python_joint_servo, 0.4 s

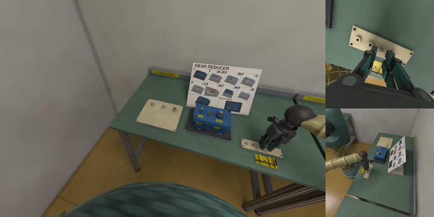R joints 91 77 78 120 84 81 42, 587 -422 50, 0 0 -100, 3 -100 0, 24. Torso joints 680. Base. Camera 129 18 672, 68 16 -72, 24 -97 0
arm.servo_j([1.584, 1.349, 1.367, 2.103, 1.473, 1.405, 0.731])
arm.gripper.move(0.024)
torso.move(0.680)
base.move(0.000, 0.000, 0.000)

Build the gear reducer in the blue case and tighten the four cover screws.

arm.servo_j([1.568, 1.343, 1.348, 2.093, 1.459, 1.383, 0.730])
